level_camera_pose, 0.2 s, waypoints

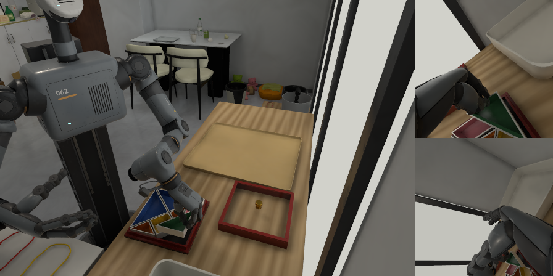R -284 393 407, 76 -17 62, 64 39 -67, 96, tips 17 -13 122, 29 106 123, 6 107 125, -18 107 121. L -77 679 573, -7 100 -2, -94 -6 34, 0, tips 17 -40 123, 24 -53 125, 6 -53 124, -14 -43 56. Base. Camera 766, -1 54 84, 100 2 0
R429598352576483562564539433096t500500500i500500500m500500500r500500500 L481670393493600498406494534000t500500500i500500500m500500500r500500500 B500500500

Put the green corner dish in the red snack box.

L481671393494600499406495534000t507463479i498522489m500517490
